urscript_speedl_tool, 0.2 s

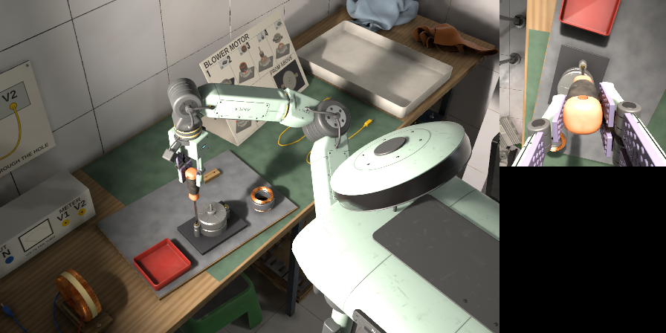R -142 1040 1035, 0 100 1, -83 0 56, 31. Base. Camera 2148, 0 70 72, 100 0 0

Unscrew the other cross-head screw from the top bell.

speedl(in_tool([0.003, -0.004, -0.004, 0.01, 0.00, 2.16]), a=5)
rq_move(209)
set_base([0.000, 0.000, 0.00])
